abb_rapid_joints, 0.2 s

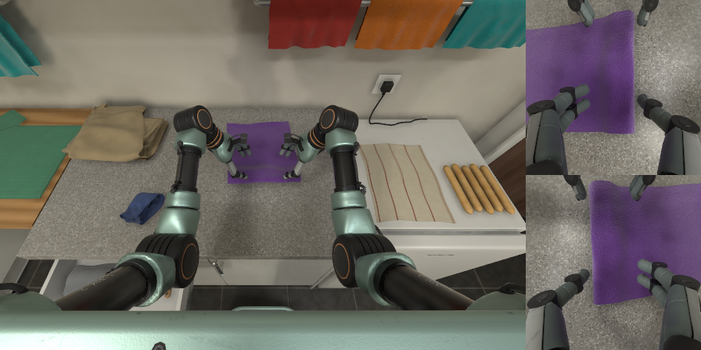R joints 26 -8 81 21 -99 6, 577 -75 218, 11 47 -88, 99 -1 12, 68, tips 0 -43 146, 12 42 146, -12 42 146. L joints 27 -10 80 19 -98 6, 575 58 218, 10 -47 -87, -99 1 -12, 68, tips 0 43 145, 12 -42 147, -12 -42 146. Torso joints 840. Base. Head 0 56. Camera 125 0 829, 55 0 -83, 0 -100 0
T_ROB_R: MoveAbsJ [26.4,-7.7,81.0,20.7,-98.6,6.3], vmax, fine, tool0;
T_ROB_R: g_MoveTo 67.9;
T_ROB_R: Set_thumb [0.0,-43.1,145.5];
T_ROB_R: Set_index [11.5,41.9,146.5];
T_ROB_R: Set_middle [-11.5,42.1,146.4];
T_ROB_L: MoveAbsJ [26.5,-9.8,80.5,19.2,-98.2,5.7], vmax, fine, tool0;
T_ROB_L: g_MoveTo 67.6;
T_ROB_L: Set_thumb [0.0,43.0,145.4];
T_ROB_L: Set_index [11.5,-41.7,146.6];
T_ROB_L: Set_middle [-11.5,-41.7,146.4];
Set_torso [840.1];
Set_base [0.0,0.0,0.0];
Set_head [0.0,56.1];

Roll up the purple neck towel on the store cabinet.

T_ROB_R: MoveAbsJ [26.3,-7.7,80.7,20.7,-98.8,6.5], vmax, fine, tool0;
T_ROB_R: g_MoveTo 68.2;
T_ROB_R: Set_thumb [0.0,-43.0,145.6];
T_ROB_R: Set_index [11.5,41.9,146.4];
T_ROB_R: Set_middle [-11.5,42.2,146.4];
T_ROB_L: MoveAbsJ [26.2,-9.8,80.4,19.2,-98.6,5.9], vmax, fine, tool0;
T_ROB_L: Set_thumb [0.0,43.7,145.2];
T_ROB_L: Set_index [11.5,-42.1,146.6];
T_ROB_L: Set_middle [-11.5,-42.8,145.7];
Set_base [-0.1,0.0,0.0];
